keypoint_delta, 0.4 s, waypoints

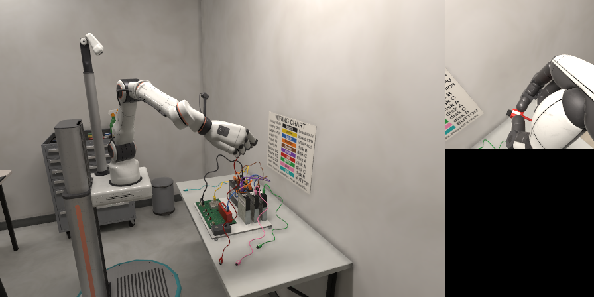R 85 310 1054, 40 62 68, 85 2 -52, 0, tips 25 50 155, 26 79 157, 9 64 89, -15 61 79, -31 59 72. Base. Camera 814, 0 29 96, 100 1 0

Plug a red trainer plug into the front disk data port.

R541547617460563435454562442t502517492i504482489m500500500r500500500l501500500 B500500500
